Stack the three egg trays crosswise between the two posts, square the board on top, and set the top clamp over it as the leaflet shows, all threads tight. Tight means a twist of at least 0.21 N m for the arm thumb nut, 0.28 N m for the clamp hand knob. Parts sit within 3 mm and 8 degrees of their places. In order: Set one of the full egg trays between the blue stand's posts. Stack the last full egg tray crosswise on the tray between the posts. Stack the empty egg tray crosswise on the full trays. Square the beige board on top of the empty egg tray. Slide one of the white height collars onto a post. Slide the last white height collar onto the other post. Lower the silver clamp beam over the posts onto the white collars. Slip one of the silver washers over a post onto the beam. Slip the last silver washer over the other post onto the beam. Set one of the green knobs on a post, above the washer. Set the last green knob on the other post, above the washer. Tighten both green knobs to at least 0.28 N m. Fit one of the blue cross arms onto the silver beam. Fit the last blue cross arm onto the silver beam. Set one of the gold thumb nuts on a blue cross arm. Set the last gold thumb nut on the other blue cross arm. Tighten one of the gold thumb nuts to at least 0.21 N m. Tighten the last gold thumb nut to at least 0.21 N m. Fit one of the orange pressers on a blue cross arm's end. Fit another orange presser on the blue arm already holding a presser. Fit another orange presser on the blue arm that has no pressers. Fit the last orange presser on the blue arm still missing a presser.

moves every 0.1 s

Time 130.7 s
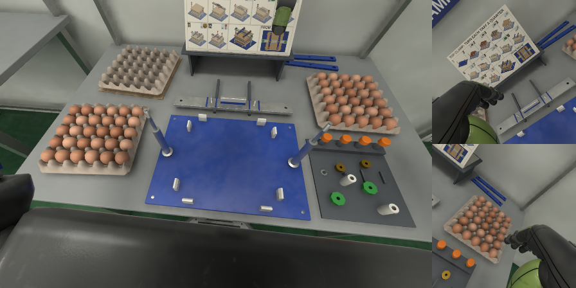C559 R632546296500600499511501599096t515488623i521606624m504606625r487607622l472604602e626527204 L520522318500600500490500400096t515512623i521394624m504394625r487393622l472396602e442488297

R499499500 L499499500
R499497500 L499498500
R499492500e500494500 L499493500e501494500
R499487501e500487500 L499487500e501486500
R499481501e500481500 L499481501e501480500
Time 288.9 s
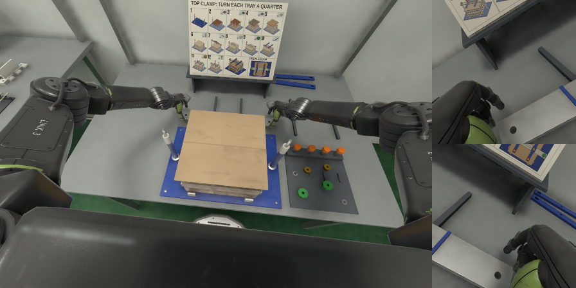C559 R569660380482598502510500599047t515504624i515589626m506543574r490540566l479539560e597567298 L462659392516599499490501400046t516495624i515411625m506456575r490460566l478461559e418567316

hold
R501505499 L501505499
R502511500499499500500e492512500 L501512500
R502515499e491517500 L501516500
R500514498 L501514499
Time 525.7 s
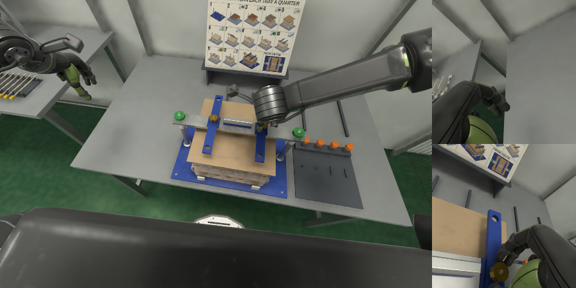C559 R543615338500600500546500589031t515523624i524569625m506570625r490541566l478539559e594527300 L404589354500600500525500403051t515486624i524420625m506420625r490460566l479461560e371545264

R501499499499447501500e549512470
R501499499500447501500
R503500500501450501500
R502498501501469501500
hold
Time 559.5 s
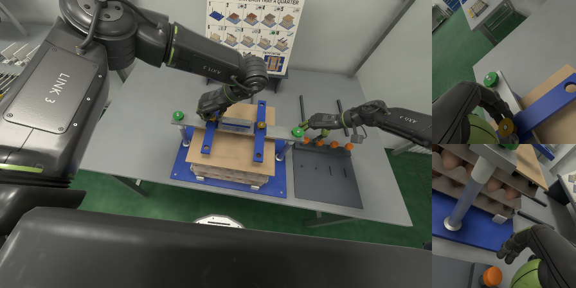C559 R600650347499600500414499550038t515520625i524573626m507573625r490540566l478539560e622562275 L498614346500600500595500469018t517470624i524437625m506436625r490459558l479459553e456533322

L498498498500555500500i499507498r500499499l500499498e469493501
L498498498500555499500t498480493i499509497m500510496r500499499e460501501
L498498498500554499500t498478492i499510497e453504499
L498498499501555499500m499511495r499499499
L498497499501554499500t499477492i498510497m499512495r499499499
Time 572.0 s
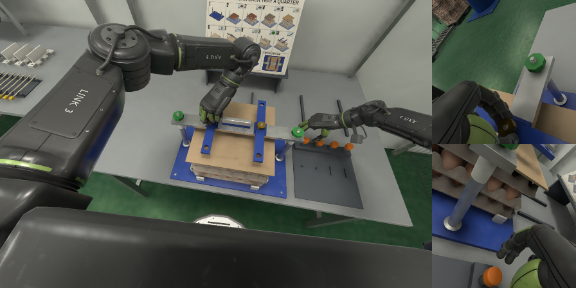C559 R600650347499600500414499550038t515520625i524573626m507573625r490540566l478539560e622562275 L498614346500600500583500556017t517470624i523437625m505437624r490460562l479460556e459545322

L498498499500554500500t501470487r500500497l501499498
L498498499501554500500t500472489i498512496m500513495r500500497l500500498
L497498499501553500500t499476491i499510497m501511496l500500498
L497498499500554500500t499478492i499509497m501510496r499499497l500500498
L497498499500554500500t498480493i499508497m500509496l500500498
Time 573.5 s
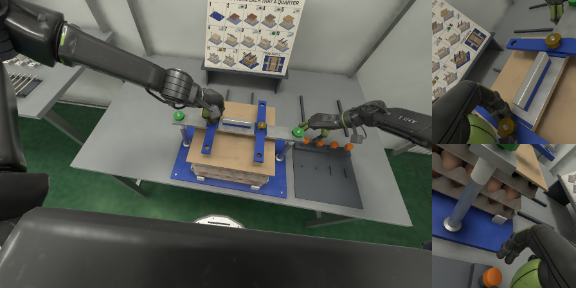C559 R600650348499600500414499550038t515520625i524573626m507573625r490540566l478539560e622562275 L498615346499600501432500427018t516469624i524436625m506436625r490457556l478458551e418526315

L499498500499501499500t499478492i498510496
Lt499479492m500512495
Lt498486495i499506498m500508497
Lt498490497i499504499m500506498
L498497499500499499500t499496499i500502500m500502499e498505500
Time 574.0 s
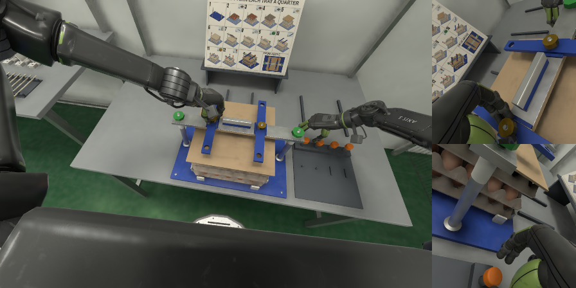C559 R600650347499600500414499550038t515520625i524573626m507573625r490540566l478539560e622562275 L498615346500600500431500427020t515471624i524436625m507436625r490457556l478458551e418525315

L498498499500495499500t500501500i500499500m500499500e495511501
L499498499500479500500t500502500i500497500m500497500
L499498499500462500500t500504500i500496500m500496500
L499499499500453500500
L500499499500449500500i500498500
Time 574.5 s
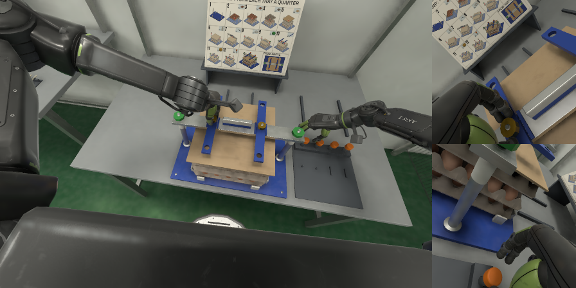C559 R600650348499600500414499550038t515520625i524573626m507573625r490540566l478539560e622562275 L498614347501600500483500402028t515475624i524432625m507431626r490457556l478458551e422532318

L500496499500447500500r500501502l500501501
L500492499500445501500t500501500r500502506l501502505
L499492499499446501500r500501505l500502504e545504507
L499495498499446501500r500501503l501502504e544503504
L499498498499446500500r500502504l500501505e540509503
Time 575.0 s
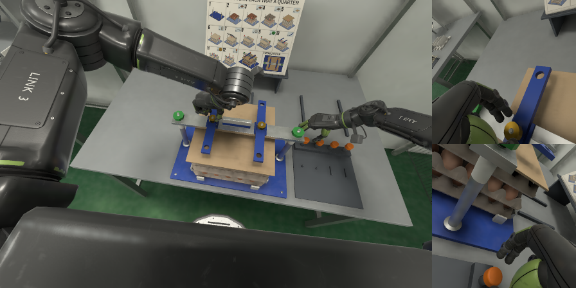C559 R600650347499600500414499550038t515520625i524573626m507573625r490540566l478539560e622562275 L498611347500600501575500434030t515476624i524431625m507430626r490459561l478461556e444535323

L500499498499446500500
L499500499499446500500i499499500e530512500
L498501499499447501500r500500502e529505498
L499501499500446501500
L500503499501447500500r500499501
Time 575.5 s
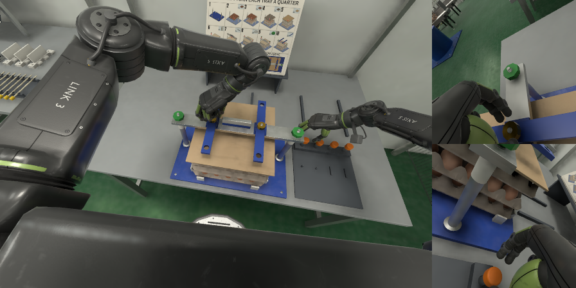C559 R600650348499600500414499550038t515520625i524573626m507573625r490540566l478539560e622562275 L498612347500600500596500529030t515476624i523430625m507430626r490461565l478461559e458541323

L499506499500447500500r500499501
L498506499500447500500
L498504499500446499500e491513502
L498501499500447499500
L498499499500447500500
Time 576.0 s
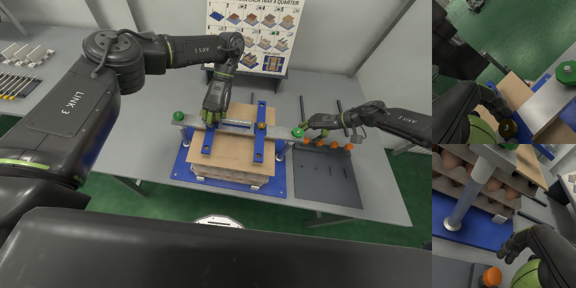C559 R600650347499600500414499550038t515520625i524573626m507573625r490540566l478539560e622562275 L498614346500600500526500597030t515476624i523430625m507430626r490460566l478461559e455549323

L498499499500446500500
L498499498500447500500
L498498499501448499500
L499498499501463499500
L499498498500483499500
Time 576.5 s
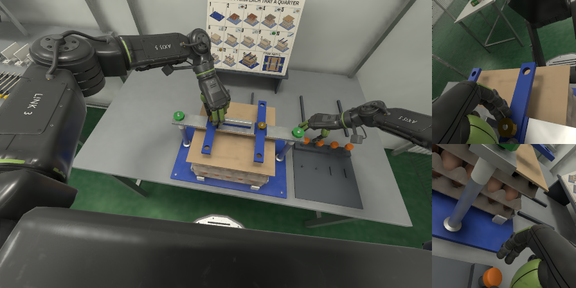C559 R600650347499600500414499550038t515520625i524573626m507573625r490540566l478539560e622562275 L498614346500600500445500584030t515476624i523430625m507430626r490460566l478461559e434550323

hold
L500499499
hold
hold
L498499499500501500500t500496501i500505500m500506500
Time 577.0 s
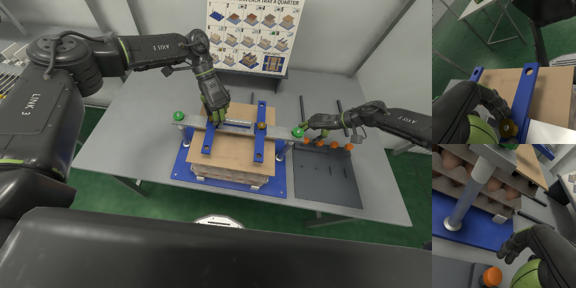C559 R600650347499600500414499550038t515520625i524573626m507573625r490540566l478539560e622562275 L498614346500600500445500583030t515476624i523430625m507431626r490460566l478461559e432550322

L498499499500506500500
L499500499501524500500m500506499
L499500499501543500500t500499500i501500500m500502499
L499500499500552500500t501487496i500506498m499507497r500500499l501500499
L498499499500554501500t502475491i499512496m499512495r500500497l501500497
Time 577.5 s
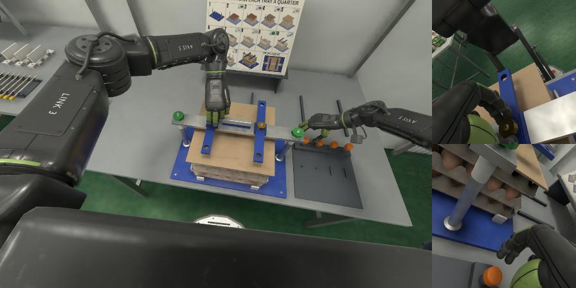C559 R600650347499600500414499550038t515520625i524573626m507573625r490540566l478539560e622562275 L498615346501600500506500600020t515471624i524435625m506436625r490460566l479461559e446551324

L498499499500555501500t503468486i497516494m499515493
L498499499500554500500t502476491i498512496m500511495r500500497
L498498499501554500500i498512496m500512495r500500497l501499497
L497498499501554500500t502476491i498513496m500513495
L497498499500554500500t502476491m500512495r500500497
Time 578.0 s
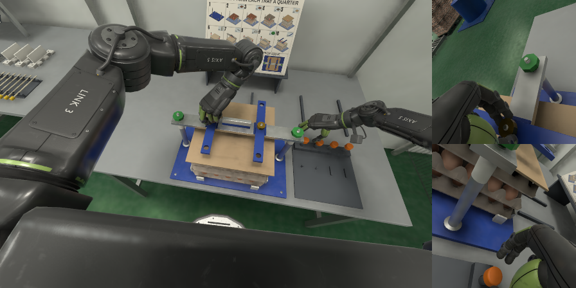C559 R600650347499600500414499550038t515520625i524573626m507573625r490540566l478539560e621562275 L498615347500600500588500547018t515470624i524436625m505437625r490460561l479460555e459547323

L498498499500554500500t502474490r500500497l500500498
L498498500500553500500t502472489i498513496m500512495l500500498
L498498500500553500500t502473489r500499497l500500498
L498498499501554500500t502474490i498512496m500511495l500499498e483479499
L497498499501553499500t502476491i498511497m500510496
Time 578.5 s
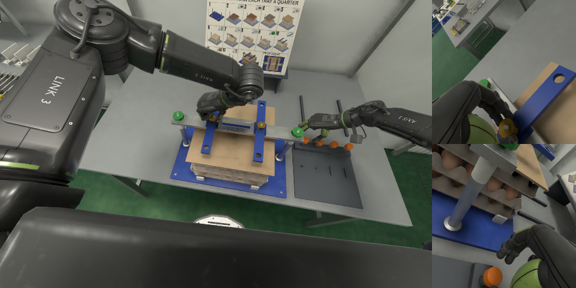C559 R600650348499600500414499550038t515520625i524573626m507573625r490540566l478539560e621562275 L498614347500600501586501450018t516470624i523436625m505438625r491459557l479460552e453537323

L498498500500554499500t501477492r499499499
L498498500500554500500i499510497m501508497l500499499e462493498
L498498499500554499500t500479493r499499499
L498498499500554499500t500480493i499509497m501507497r500498499l500499500
L499498499500554499500t499482494i498508497m500507497
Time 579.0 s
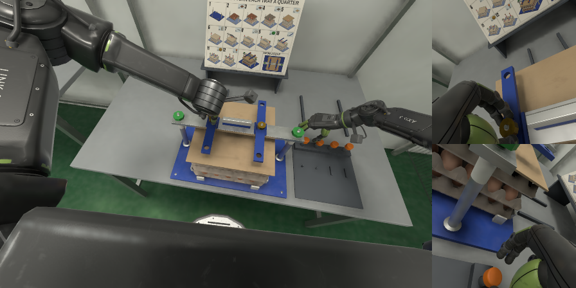C559 R600650348499600500414499550038t515520625i524573626m507573625r490540566l478539560e622562275 L498614347499600500502500400019t516470624i524436625m506437625r490457556l478458551e433531321

L499498499500553499500t499483495m500506498
L499498499500552499500
L499498499499550499500t500479493i498511497m500509497
L499498499499532498500t500478492m500510496
L499497499500512498500
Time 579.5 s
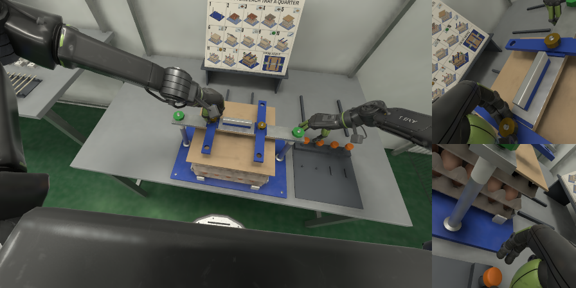C559 R600650347499600500414499550038t515520625i524573626m507573625r490540566l478539560e622562275 L498614347499600501431500427019t516470624i524435625m507437625r490457556l478458551e417527315

Lt500479493
Lt499486495i499509497m500507497
Lt498487496i499508498m500506498
hold
hold
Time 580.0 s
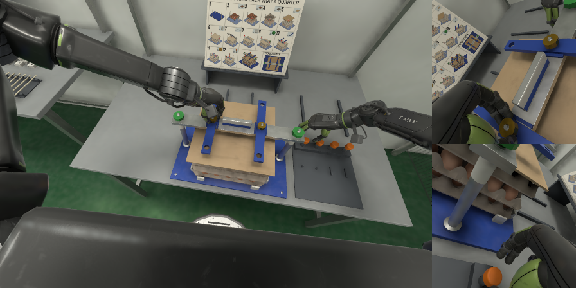C559 R600650347499600500414499550038t515520625i524573626m507573625r490540566l478539560e622562275 L498614346500600501431500428019t515470624i524435625m507436626r490457556l478458551e417527314

L500496499
hold
hold
L500497499500499500500t500488497i499506498m500505498
L500497498500495500500t500495499i499503499m500502499e498505501
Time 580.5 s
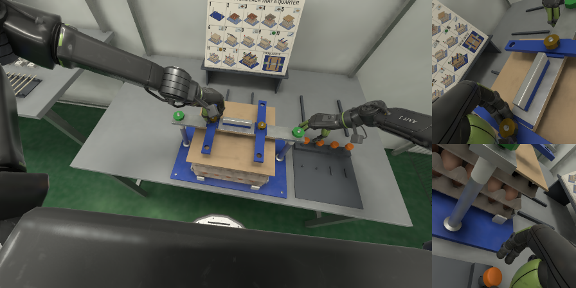C559 R600650347499600500414499550038t515520625i524573626m507573625r490540566l478539560e622562275 L498614347499600500432500426020t514471624i524436625m507436626r490457556l478458551e417527315

L500497498500480500500t500501500i500499500m500499500e502515505
L499497499500463500500t500502500i500497500m500497500
L499497499500453500500t501504500i500495500m500495500
L500498499500446500500t502504500m500494500r500502504l501502502
L500496499500444500500m500496500r500501503l500501503e548505513
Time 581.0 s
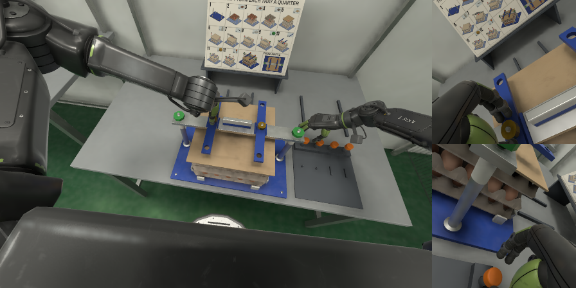C559 R600650348499600500414499550038t515520625i524573626m507573625r490540566l478539560e622562275 L499613347501600500504500400030t514476625i524431625m507430626r490458558l479459552e426534320

L499493499500442501500t501501500r500502507l501502506e550502510
L498492499500442501500m499500499l500500504
L498496498499442501500r500500504l500501502e544509505
L498499498499442501500r500500502l500500502e541511503
L498500498499442501500r500500502e538511501
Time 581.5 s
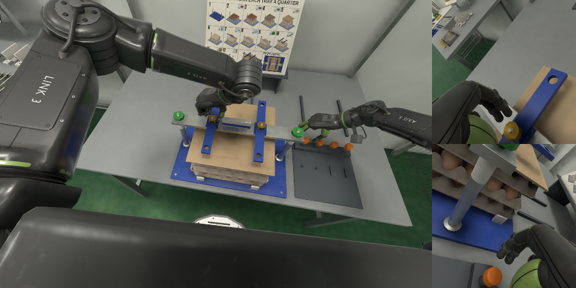C559 R600650348499600500414499550038t515520625i524573626m507573625r490540566l478539560e622562275 L498611347501600500590500456031t515476624i524431625m506430625r490459564l478460557e449537323

L498501498499443501500e532505498
L499500499500443501500r500500502l500500501
L499502499500444501500r500501501e520511498
L498507498500443500500e513512499
L498507499500443500500l501501501e504515500
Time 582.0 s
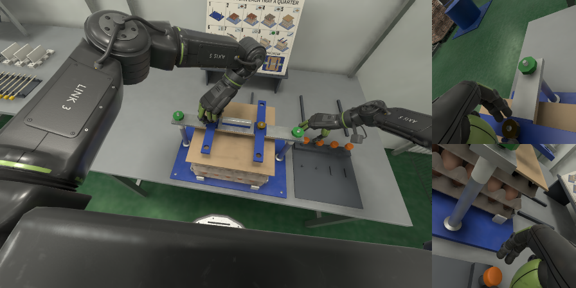C559 R600650347499600500414499550038t515520625i524573626m507573625r490540566l478539560e622562275 L498613346500600501581500559031t515476624i524431625m506430625r490460566l478460559e460542322

L498504499500443500500
L498501499500443500500
L498500499500443499500
L498499499500443499500
L498499499500443500500
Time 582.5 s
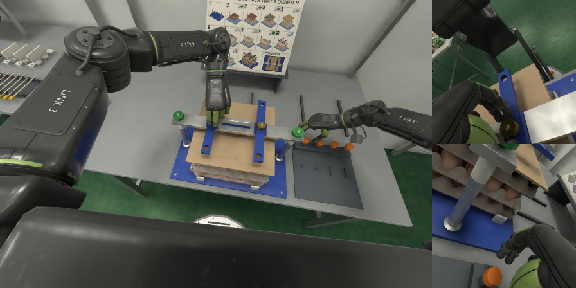C559 R600650347499600500414499550038t515520625i524573626m507573625r490540566l478539560e622562275 L498614346500600500487500599031t515476624i524431625m506430625r490460566l479461559e448548324

L499498498500457500500
L499498498500478499500
hold
hold
hold
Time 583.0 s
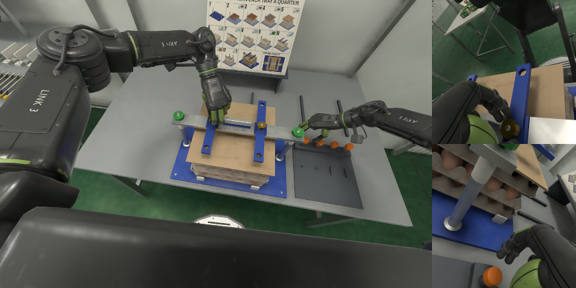C559 R600650347499600500414499550038t515520625i524573626m507573625r490540566l478539560e622562275 L499614346500600500458500591031t515476624i524431625m506430625r490460566l479461559e438548323

hold
hold
L497500499
L497501499
hold
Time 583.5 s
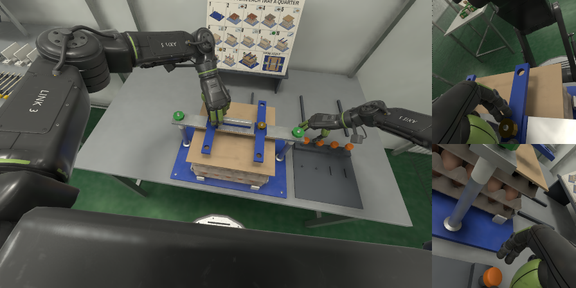C559 R600650347499600500414499550038t515520625i524573626m507573625r490540566l478539560e622562275 L498614346500600500458500591031t515476624i524431625m506430625r490460566l479461559e437548323

hold
hold
L500498499501501500500t500495500i500505500m500504500
L500498499501506500500
L500499499500525500500t500495500m500504500
L500500499500544500500t500496500i500504500m500504500
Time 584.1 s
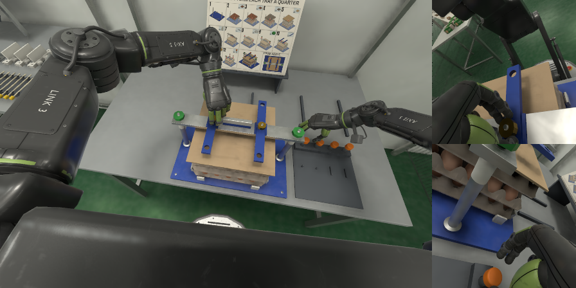C559 R600650347499600500414499550038t515520625i524573626m507573625r490540566l478539560e622562275 L499614347501600500483500599023t515472625i524434625m506434625r490460566l479461559e442548324

L500500499500553500500t500500499i499500500m500504500
L499499499500556500500t501485496i499508498m500506498r500499499l500500499
L498499499501556501500t503470488i498517494m500511495r500500497l500500498
L498499499501555501500t504463483i497522492m500515493l501500497
L497499499501555500500t504466484i497520492m500514493r500500497
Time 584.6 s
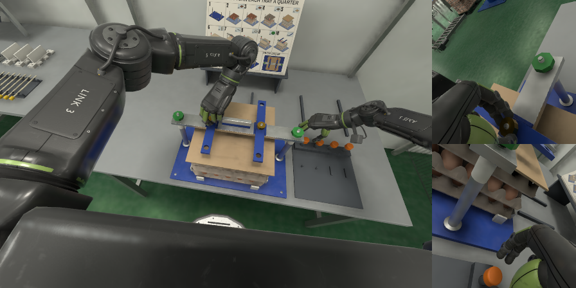C559 R600650347499600500414499550038t515520625i524573626m507573625r490540566l478539560e621562275 L498614346500600500576499565017t515469624i524435625m506437624r490460563l479461557e459546323

L497498499500555500500t504468486i496520493r500500497l501499497
L497498500501555500500t504470488i497518494m499513495r500500497
L498498500501556500500t504473489i497516495m499511495r500500497l500500498
L498498500501555500500t503477492i498513496m500509497r500500497l500500498
L498498500500555500500t503481494i498511497m501507498l500500498e484477498
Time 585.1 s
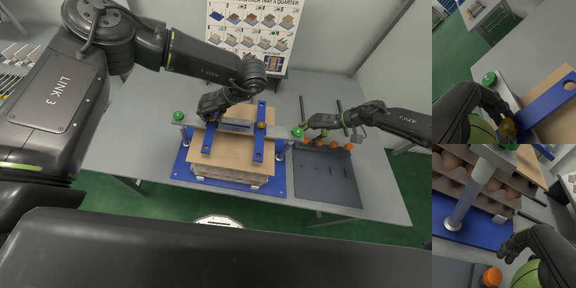C559 R600650348499600500414499550038t515520625i524573626m507573625r490540566l478539560e622562275 L498614346501600500594500467018t514469624i525436625m505437625r491460559l479460554e456537323

L498498500500554500500t503484495i498509497m501505498r500499497l500499498
L499499500500555500500t502486496i498508498m500504498e467493500
L499498500501555500500t502488497i498507498m500503499l500499499
L499498500501552499500r499499499l500499499
L500498500501533499500t501485495i498509497m501504498
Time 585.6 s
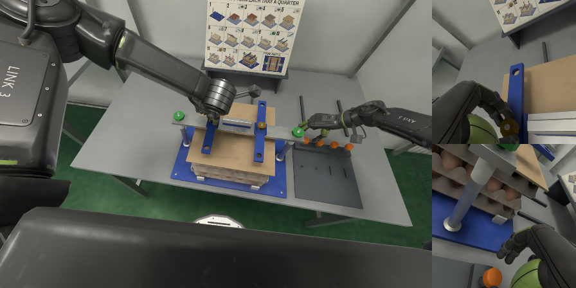C559 R600650348499600500414499550038t515520625i524573626m507573625r490540566l478539560e622562275 L498614346500600500526500403019t518471625i524435626m505438625r490459557l479459551e439530321

Lt499484495r499498499l500499499
Lt497484495i499510497
Lt497480493i499512496m500505498
Lt498484495i499510497m500505498
L500498500500499499500t500495498i499503499m500502499
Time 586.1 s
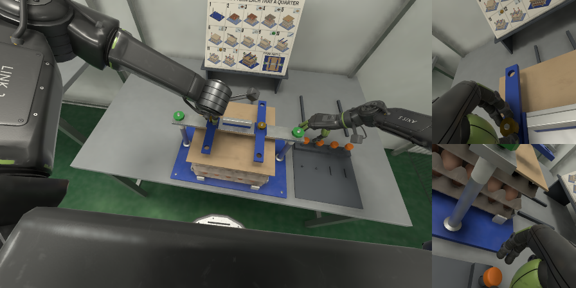C559 R600650348499600500414499550038t515520625i524573626m507573625r490540566l478539560e622562275 L498615346500600501522501402018t518470624i524436625m505437624r490457556l478458551e436530321

L500498500500498500500t501502500i499498500m500499500r500501500
L500496500500497500500t501503500i499496500m500497500
L500495500500494499500t500505500i500495500m500494500
L500497499500481499500t499505500i500495500m501493500r500501504l500500503
L499499499500469500500t498504500m501495501l500501503
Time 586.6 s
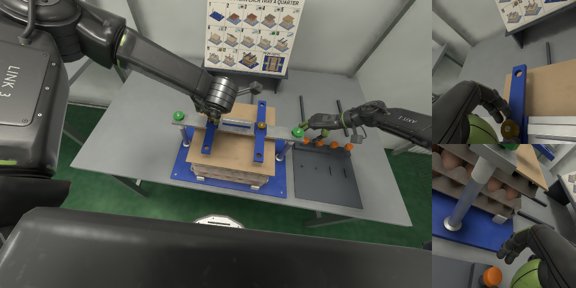C559 R600650348499600500414499550038t515520625i524573626m507573625r490540566l478539560e622562275 L498613347501600501541500409031t518476624i524430625m506430625r490459558l478458552e439530321

L499499499500477500500t498502500i500499500r500501507l501502506
L499499498500491500500t498500500l500501503
Lr500500504
Lt499500500r500500502l500500502
L498500499t499494500i500506500m500506500r500500503l501501504
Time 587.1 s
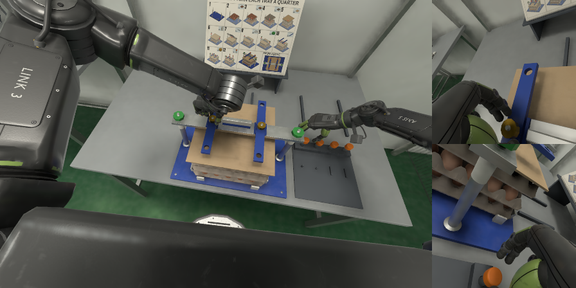C559 R600650348499600500414499550038t515520625i524573626m507573625r490540566l478539560e622562275 L498613346500600501554500416033t516477624i524429625m506429625r490460564l478460557e443531322

L498502499t500496499i500502499m500502499r500500502l501501503
L498503499500500501500t501482496i499509498m500509497r500500499l501500500
L499502499t500496500i500505500m500505500r500500501l500500501
L499500499500501500500t500504501i500502501m500503501r500500501l500500501
L498500499500502500500t501495499i500501500m499500500r500500501l500500501
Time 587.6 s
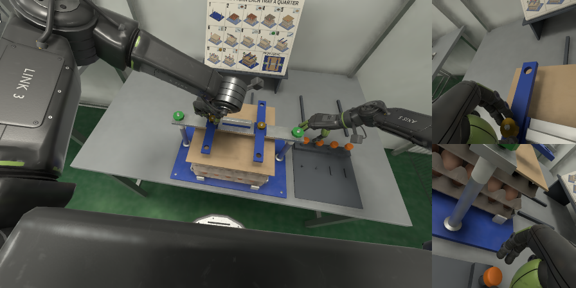C559 R600650348499600500414499550038t515520625i524573626m507573625r490540566l478539560e622562275 L498614346500600501553501415023t515473624i524435626m506436625r490460567l478461560e444532322

L498500499500506500500t502477492i498509497m499508496r500500497l500500498
L498500499500522500500t504462483i497517493m499515492l501500497
L497499499500539500500t505461481i497520492m500516492r500500497
L497498500500547499500t504461480i498522491m500516492r500500497l501499497
L497498501500549499500t501462481i498524491r500500497
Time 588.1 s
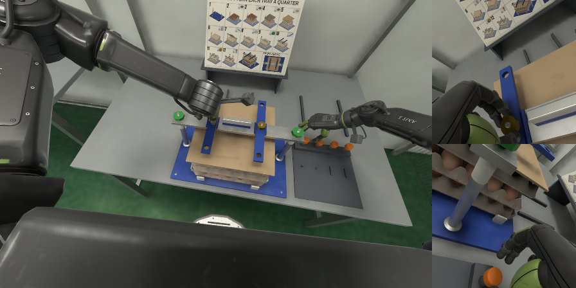C559 R600650348499600500414499550038t515520625i524573626m507573625r490540566l478539560e622562275 L497615346499600500498500400016t523468623i523433625m505440623r490460562l479460556e432530320

L498498502500550499500t497463481m500515493l500500498e462493487
L499498502501546500500t493463482r500500497l500500498
L500497500501529499500t489464481m500511494l500500498
L501497499500511499500t486464482i498525491m500509495r500499497l500499498
L501497499t483466482l500499498
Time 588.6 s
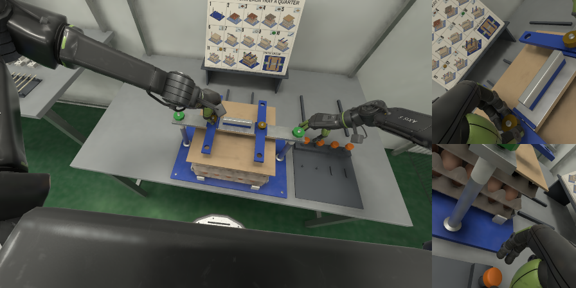C559 R601650347499600500414499550038t515520625i524573626m507573625r490540566l478539560e622562275 L497615347500600501447500415012t530466622i522433625m505444623r490459558l478459553e419527315

Lt482467483m501508495r500499498l500499498
Lt488474489i499519494m500506497
L503497498500499500500t494491498i500507499m500502499r500500501l500500501
L505497497t500501500i500499500m500499500e501504502
L504497497500498499500t500503500i500497500m500497500e499508502
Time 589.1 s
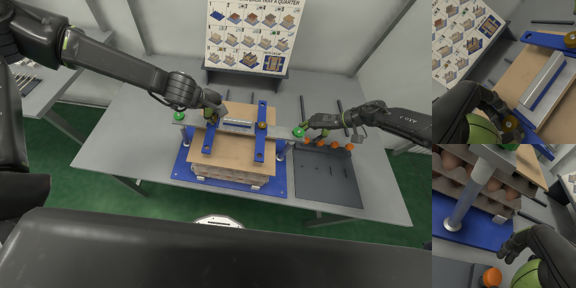C559 R601650347499600500414499550038t515520625i524573626m507573625r490540566l478539560e623562275 L497614347499600501449500414015t530468623i522432626m505444623r490459558l478459553e419527315

L504497497500495499500t500504500i499495500m500494500e501510503
L504498497500479500500t492509501i500492500m501487502r500500502l501502503e511508507
L503499497499461500500t487510501i501496499m501486501r500500504l501501504e527509512
L501498498500452500500t488506501i502502499m502489501r500501503l500500503
L499497499500450500500m501497501r500500502l500500503
